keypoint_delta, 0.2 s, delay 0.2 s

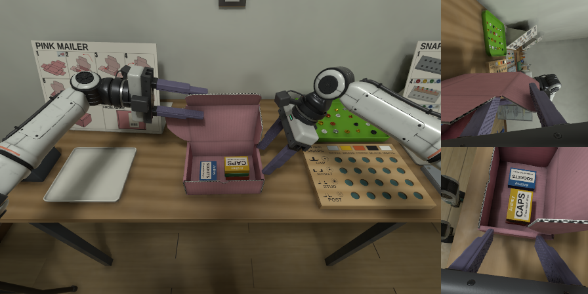R 128 468 372, -39 92 -1, -2 0 100, 80. L -50 325 431, 98 21 5, 20 -98 7, 57. Base. Head 0 49. Camera 1349, 0 75 66, 100 0 0

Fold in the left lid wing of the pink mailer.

R499513499504501500504502500 L500529488501500467498499534 B500500500
